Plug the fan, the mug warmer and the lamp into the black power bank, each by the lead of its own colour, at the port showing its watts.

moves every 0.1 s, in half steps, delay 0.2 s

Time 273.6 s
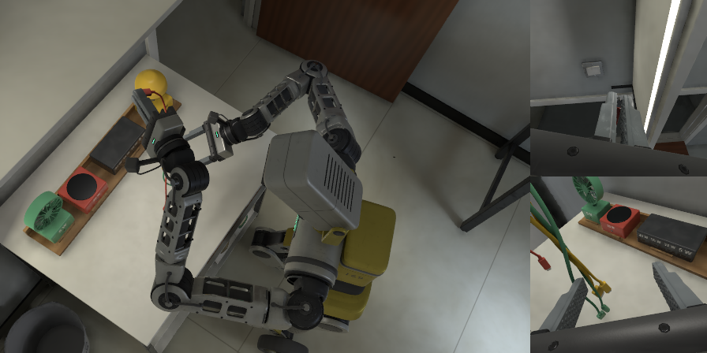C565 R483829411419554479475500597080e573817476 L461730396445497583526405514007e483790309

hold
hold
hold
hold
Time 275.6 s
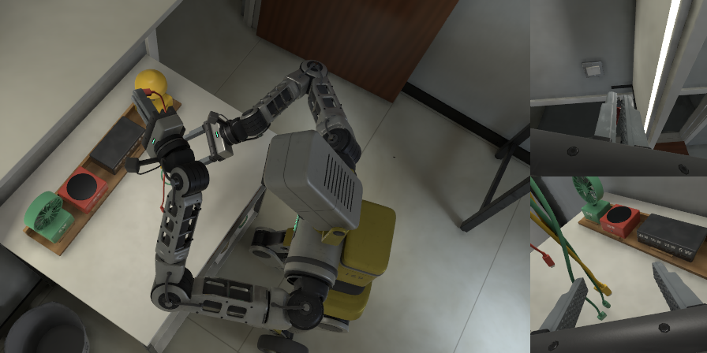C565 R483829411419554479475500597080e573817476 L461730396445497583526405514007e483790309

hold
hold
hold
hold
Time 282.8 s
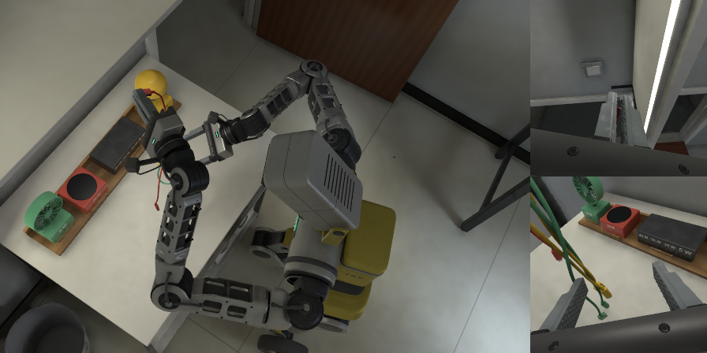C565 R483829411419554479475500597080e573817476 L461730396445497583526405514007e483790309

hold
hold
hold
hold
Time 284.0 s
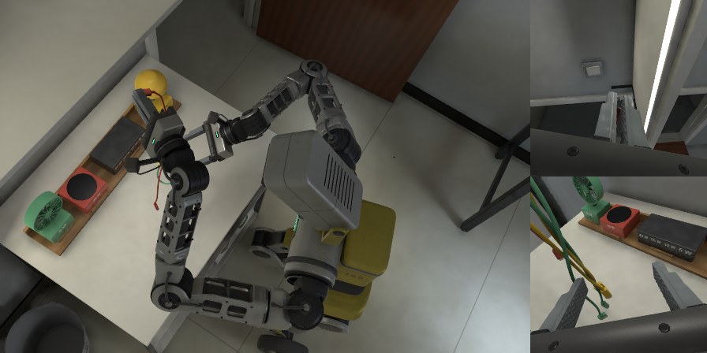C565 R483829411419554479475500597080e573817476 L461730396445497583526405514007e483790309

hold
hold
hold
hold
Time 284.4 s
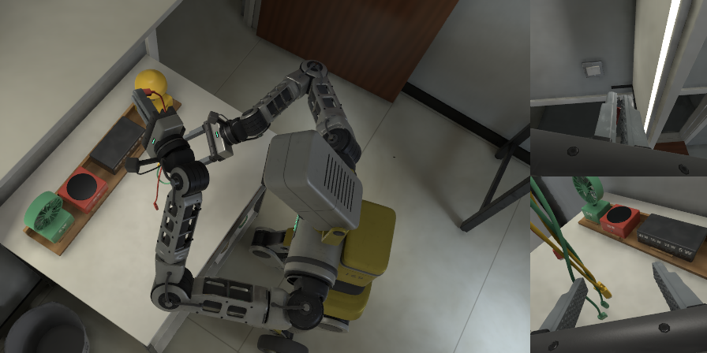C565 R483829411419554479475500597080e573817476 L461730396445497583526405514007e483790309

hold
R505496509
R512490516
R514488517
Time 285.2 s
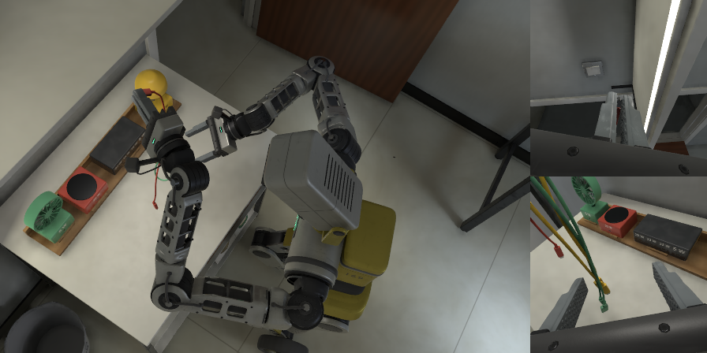C565 R486826415418554479475500597080e579813478 L461730396445497583526405514007e483790309

hold
hold
hold
hold
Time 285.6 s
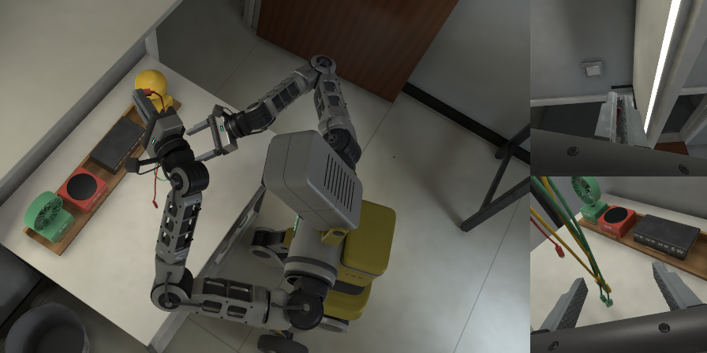C565 R486826415419554479475500597080e579813478 L461730396445497583526405514007e483790309

hold
hold
hold
hold
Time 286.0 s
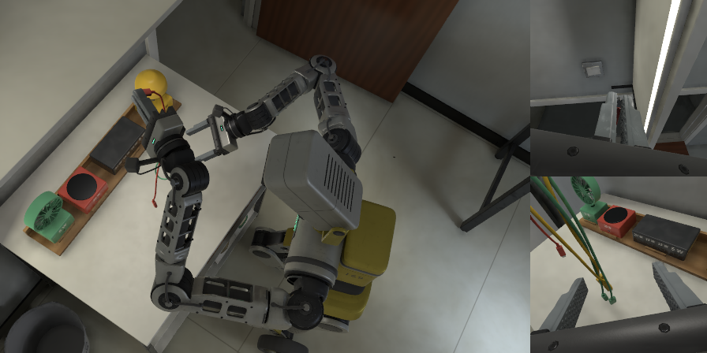C565 R486826415419554479475500597080e579813478 L461730396445497583526405514007e483790309

hold
hold
hold
hold
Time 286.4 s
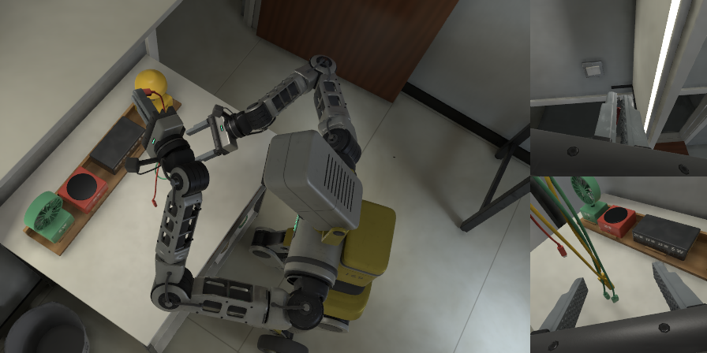C565 R486826415419554479475500597080e579813478 L461730396445497583526405514007e483790309

hold
hold
hold
hold
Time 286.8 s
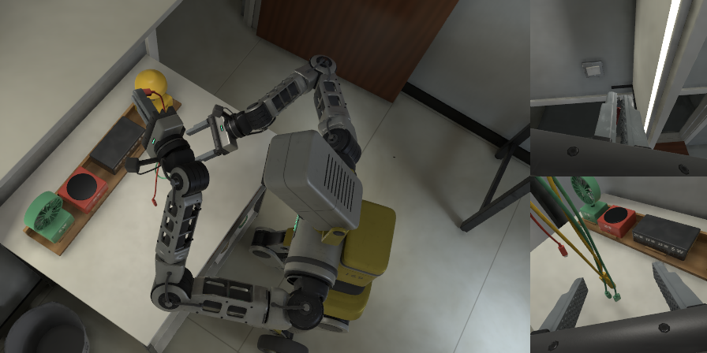C565 R486826415419554479475500597080e579813478 L461730396445497583526405514007e483790309

hold
hold
hold
hold
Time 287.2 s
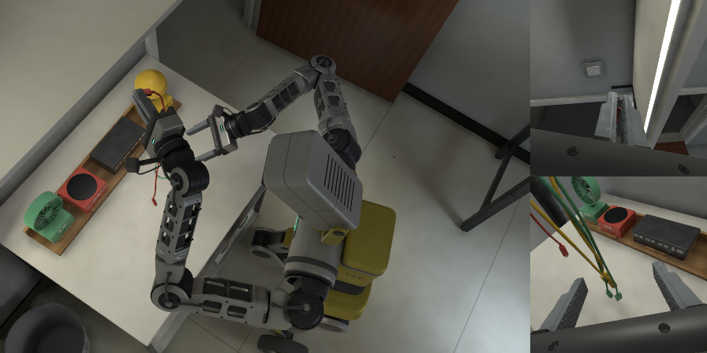C565 R486826415419554479475500597080e579813478 L461730396445497583526405514007e483790309

hold
hold
hold
hold
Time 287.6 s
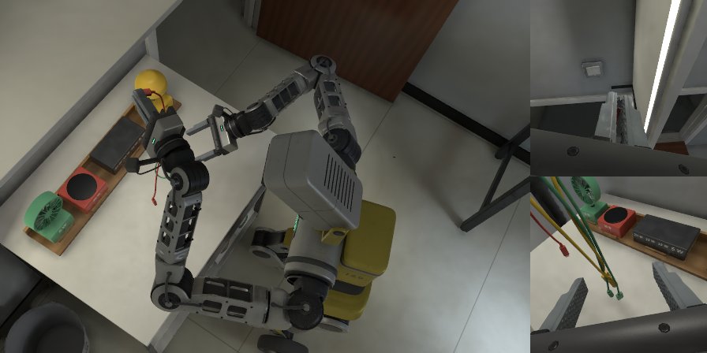C565 R486826415419554479475500597080e579813478 L461730396445497583526405514007e483790309

hold
hold
hold
hold
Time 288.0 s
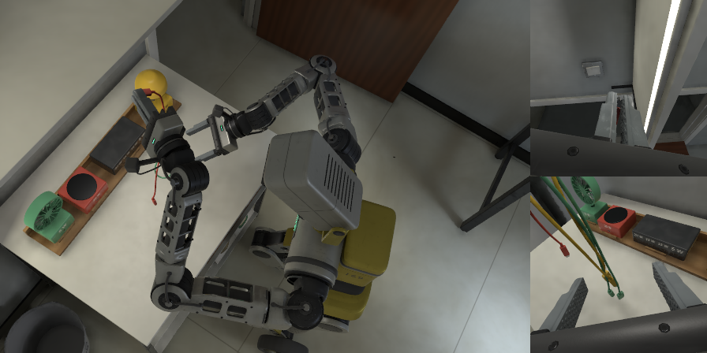C565 R486826415419554479475500597080e579813478 L461730396445497583526405514007e483790309

hold
hold
hold
hold
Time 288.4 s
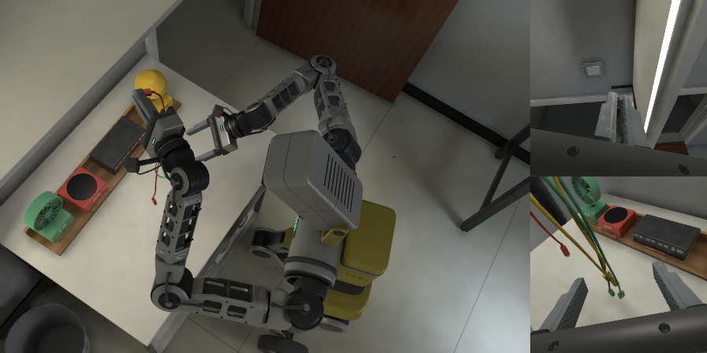C565 R486826415419554479475500597080e579813478 L461730396445497583526405514007e483790309

hold
hold
hold
hold
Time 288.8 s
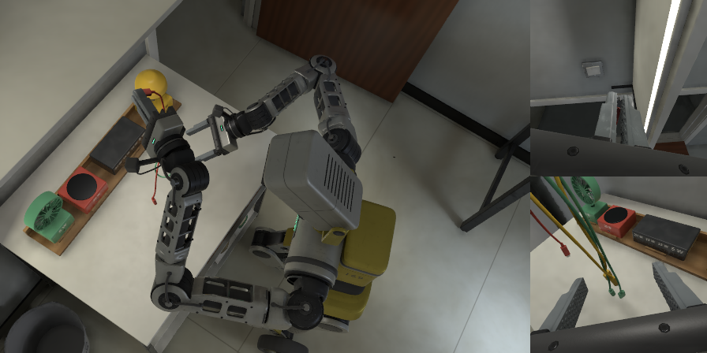C565 R486826415419554479475500597080e579813478 L461730396445497583526405514007e483790309

hold
hold
hold
hold
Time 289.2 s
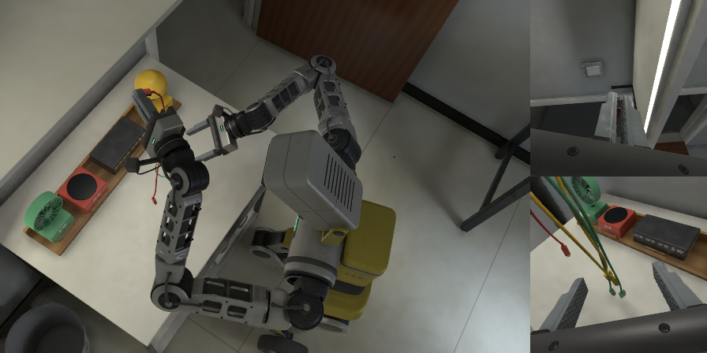C565 R486826415419554479475500597080e579813478 L461730396445497583526405514007e483790309

hold
hold
hold
hold
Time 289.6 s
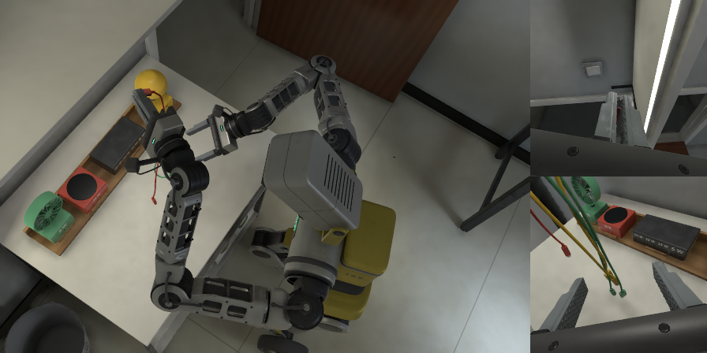C565 R486826415419554479475500597080e579813478 L461730396445497583526405514007e483790309

hold
hold
hold
hold
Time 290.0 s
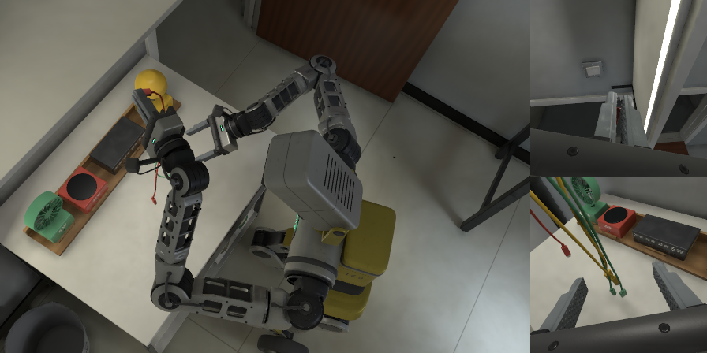C565 R486826415419554479475500597080e579813478 L461730396445497583526405514007e483790309

hold
hold
hold
hold
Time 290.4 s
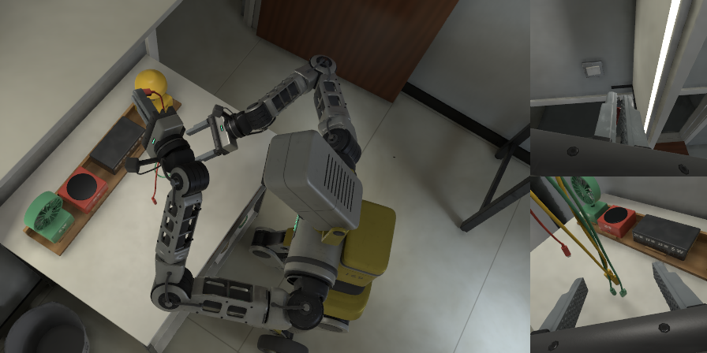C565 R486826415419554479475500597080e579813478 L461730396445497583526405514007e483790309

hold
hold
hold
hold
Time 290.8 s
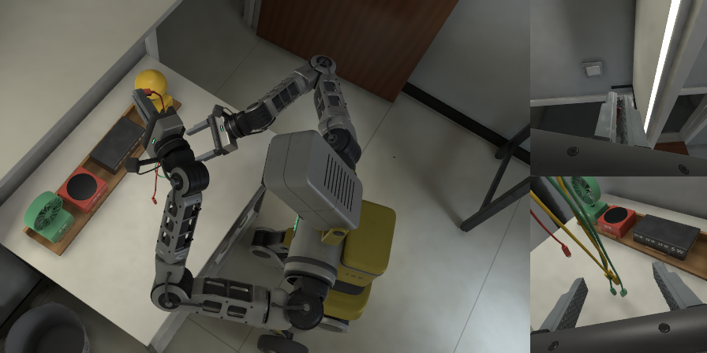C565 R486826415419554479475500597080e579813478 L461730396445497583526405514007e483790309

hold
hold
hold
hold
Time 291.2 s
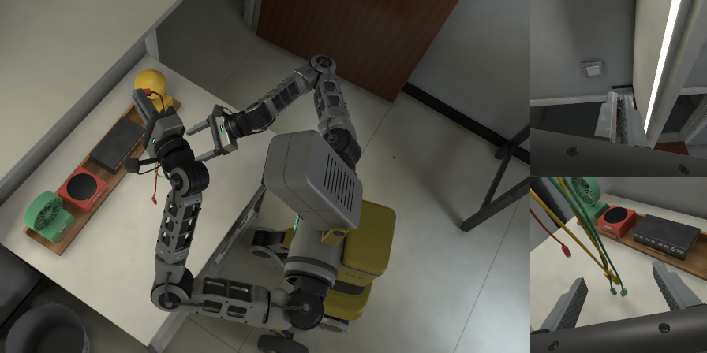C565 R486826415419554479475500597080e579813478 L461730396445497583526405514007e483790309

hold
hold
hold
hold
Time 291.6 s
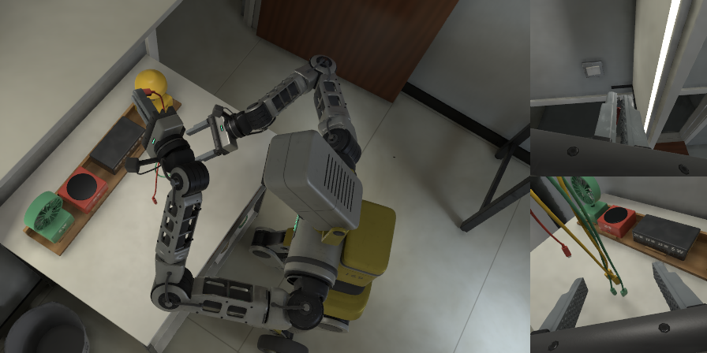C565 R486826415419554479475500597080e579813478 L461730396445497583526405514007e483790309

hold
hold
hold
hold
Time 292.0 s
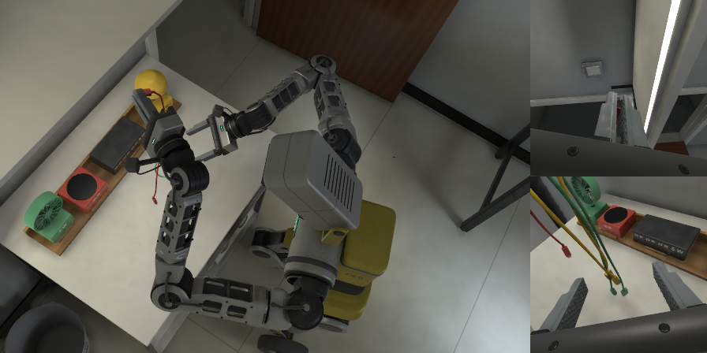C565 R486826415419554479475500597080e579813478 L461730396445497583526405514007e483790309

hold
hold
hold
hold
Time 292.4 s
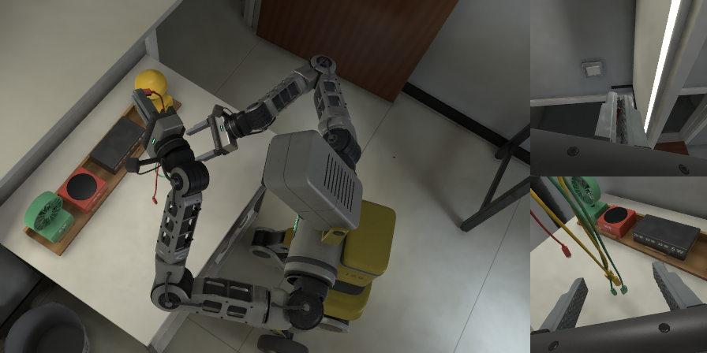C565 R486826415419554479475500597080e579813478 L461730396445497583526405514007e483790309

hold
hold
hold
hold
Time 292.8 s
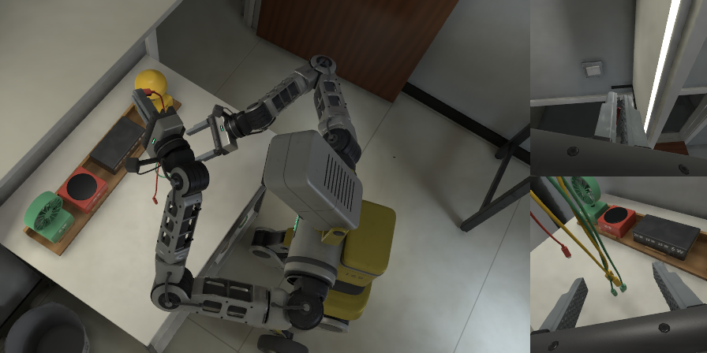C565 R486826415419554479475500597080e579813478 L461730396445497583526405514007e483790309

hold
hold
hold
hold
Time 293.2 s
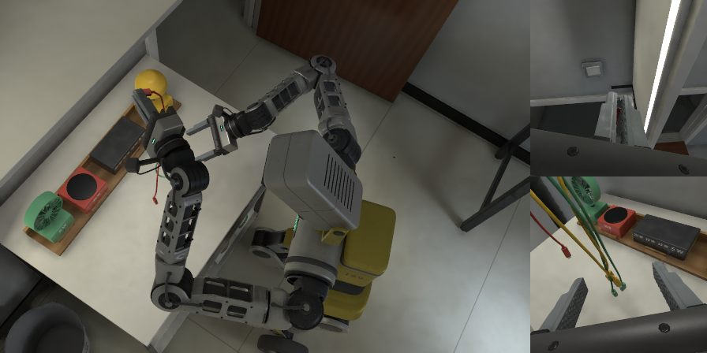C565 R486826415419554479475500597080e579813478 L461730396445497583526405514007e483790309

hold
hold
hold
hold
